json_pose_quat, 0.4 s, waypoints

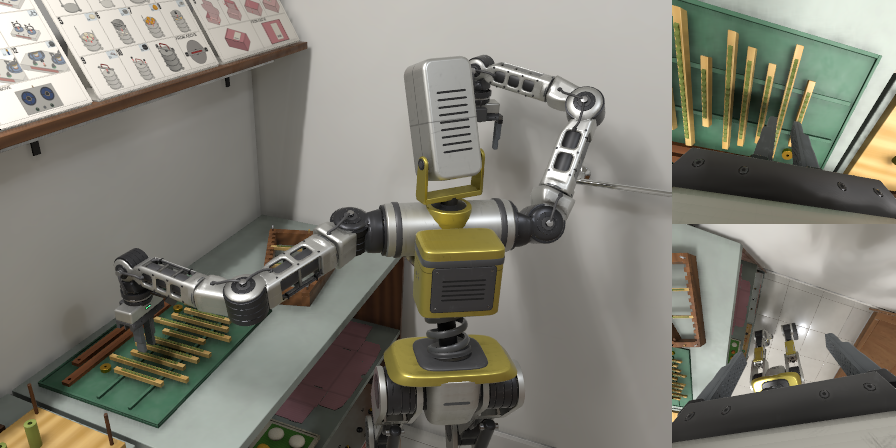R 376 -148 433, 0 0 -100, 0 -100 0, 110. L 5 704 98, 1 -1 -100, -89 46 -1, 21. Base. Camera -1227 342 960, 90 -6 -42, -7 -100 -1
{"right": {"position": [0.376, -0.148, 0.433], "rotation": [0.001, -1.000, 0.000, 0.000], "gripper": 0.110}, "left": {"position": [0.005, 0.704, 0.098], "rotation": [0.002, -0.520, 0.854, -0.005], "gripper": 0.021}, "base": [0.000, 0.000, 0.000]}

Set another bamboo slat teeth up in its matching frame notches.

{"right": {"position": [0.376, -0.147, 0.433]}, "left": {"position": [-0.024, 0.725, 0.062], "rotation": [0.002, -0.515, 0.857, 0.000]}}
